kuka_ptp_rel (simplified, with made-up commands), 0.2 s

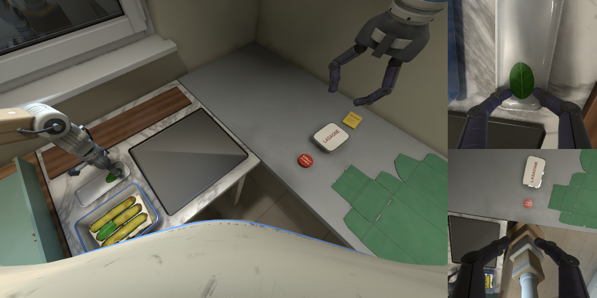R joints 139 30 -126 104 -72 38 -69, 380 -270 390, 0 0 -100, -69 -73 0, 41, tips 0 -29 146, 0 28 147. L joints 73 52 -114 81 -51 -5 -8, 352 427 20, 0 0 -100, 61 79 0, 34, tips 0 25 146, 0 -25 146. Torso joints 591. Base. Head 0 60. Camera 84 1 663, 50 0 -87, 0 -100 0

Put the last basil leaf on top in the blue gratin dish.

R: GRIP(40.9)
L: PTP_REL {A1 -0.05, A2 -0.06, A3 0.00, A4 -0.08, A5 0.03, A6 0.01, A7 0.00}
L: GRIP(24.5)
L: SET_thumb({thumb_x 0.0, thumb_y -5.1, thumb_z 0.0})
L: SET_index({index_x 0.0, index_y 4.9, index_z -0.2})
